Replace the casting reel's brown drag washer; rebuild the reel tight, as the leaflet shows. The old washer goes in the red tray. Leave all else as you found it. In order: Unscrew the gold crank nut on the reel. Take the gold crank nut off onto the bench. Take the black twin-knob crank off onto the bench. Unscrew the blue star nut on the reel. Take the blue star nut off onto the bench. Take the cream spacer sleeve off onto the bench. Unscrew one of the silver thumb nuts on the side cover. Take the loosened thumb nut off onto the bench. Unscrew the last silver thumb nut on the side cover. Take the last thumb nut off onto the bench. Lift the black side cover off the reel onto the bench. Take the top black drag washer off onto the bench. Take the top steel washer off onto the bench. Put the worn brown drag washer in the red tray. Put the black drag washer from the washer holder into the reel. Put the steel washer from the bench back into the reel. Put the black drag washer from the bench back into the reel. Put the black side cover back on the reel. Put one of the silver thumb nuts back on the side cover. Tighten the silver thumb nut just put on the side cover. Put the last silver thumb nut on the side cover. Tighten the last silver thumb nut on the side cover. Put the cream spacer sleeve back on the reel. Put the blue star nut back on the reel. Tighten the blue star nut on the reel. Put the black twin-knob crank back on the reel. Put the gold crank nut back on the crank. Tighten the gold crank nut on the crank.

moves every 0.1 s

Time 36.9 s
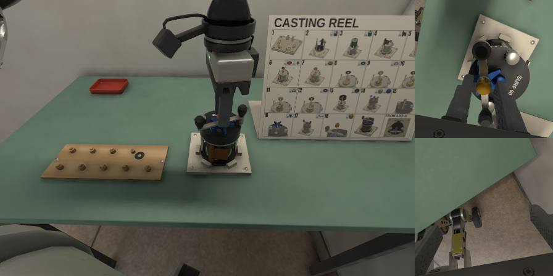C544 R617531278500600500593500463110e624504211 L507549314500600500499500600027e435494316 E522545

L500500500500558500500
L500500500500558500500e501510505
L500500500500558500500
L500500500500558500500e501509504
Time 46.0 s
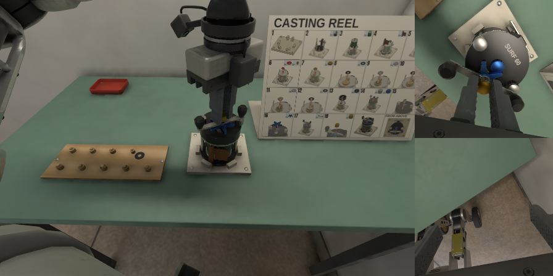C544 R617531278500600500593500463110e624504211 L507549313501600500571499570016e435499318 E522545

L500500500499446500500
L499500500499447500500e499489495
L499500500500447500500
L499500500500446500500
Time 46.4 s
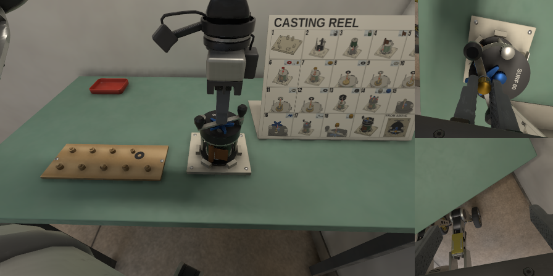C544 R616531278500600500593500463110e624504212 L507549314501600500498500600016e435495316 E522545

L499500500499446500500e501488494
L499500499499447500500
L500500499500447500500
L500500499499446500500e502488493
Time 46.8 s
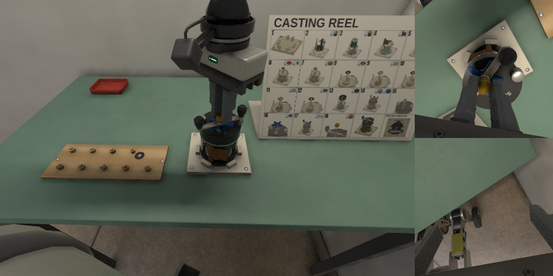C544 R617531278500600500593500463110e624504211 L507549313501600501426500567016e435490313 E522545

L500500499499446500500
L500500499499447500500
L500500499500447500500e502486491
L500500499500447500500
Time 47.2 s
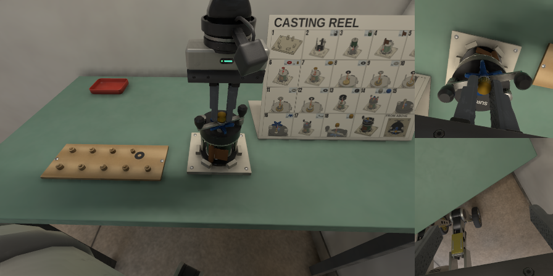C544 R617531278500600500593500463110e624504211 L507549313500600501400500493016e436484310 E522545

L500500499500447500500e503486490
L500500500500446500500
L500500500500446500500e504485489
L500500499500459499500
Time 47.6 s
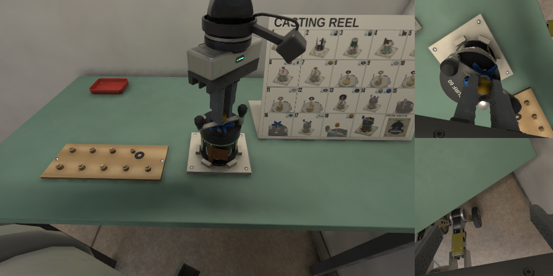C544 R617531278500600500593500463110e624504212 L507549313500600501437500422016e437478305 E522545

L500500499500481499500
L500499500499495500500
L500496500
L501495499
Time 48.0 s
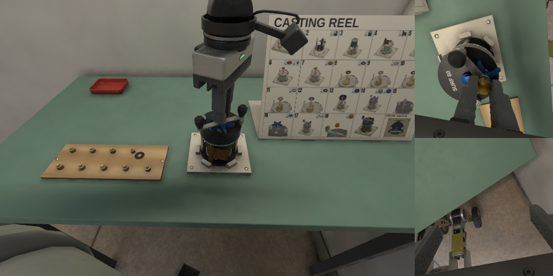C544 R616531278500600500593500463110e624504211 L507548313500600500451500413016e438477304 E522545

hold
hold
hold
L496495507501501500500
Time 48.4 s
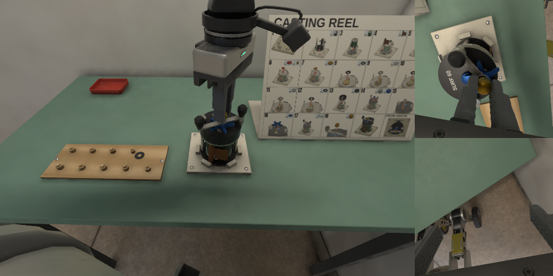C544 R617531278500600500593500463110e624504212 L507548313500600500451500413016e438476304 E522545

L492491516501503500500
L486493528500511500500
L481499538500520500500e486515508
L478504545500526500500e486518510
